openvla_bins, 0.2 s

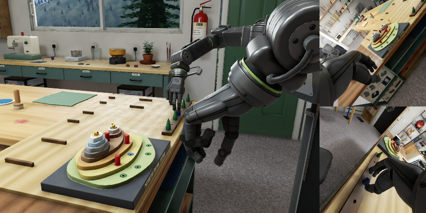R 73 3 1030, -1 95 30, -28 28 -92, 29, tips 12 19 104, 20 60 105, 5 60 106, -8 34 55, -18 33 50. L 73 72 385, -1 96 30, 86 16 -49, 15, tips 13 -25 105, 20 -54 105, 6 -53 106, -8 -34 56, -18 -33 50. Base. Camera 366, 1 -96 -30

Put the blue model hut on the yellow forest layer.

128 135 130 128 128 128 91 128 128 128 128 128 128 128 128 128 128 128 128 128 128 128 128 128 128 128 128 128 48 128 128 128 128 128 128 128 128 128 128 128 128 128 128 128 128 128 128
